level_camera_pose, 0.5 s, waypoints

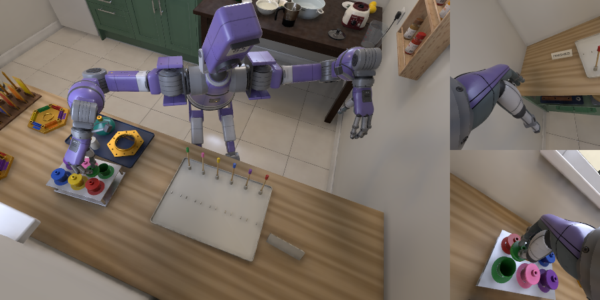R -457 789 437, 0 100 0, -43 0 -91, 6, tips 16 35 124, 24 56 125, 6 56 126, -10 43 56. L 486 644 573, 0 100 0, -15 0 99, 96, tips 15 12 123, 21 -106 124, 4 -106 125, -13 -107 122. Base. Camera 944, 4 83 56, 100 -5 0
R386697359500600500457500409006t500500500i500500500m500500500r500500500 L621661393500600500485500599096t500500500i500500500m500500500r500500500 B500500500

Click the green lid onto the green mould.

R390698365500600500457500410000t500514495i498493498m500493497r500499500
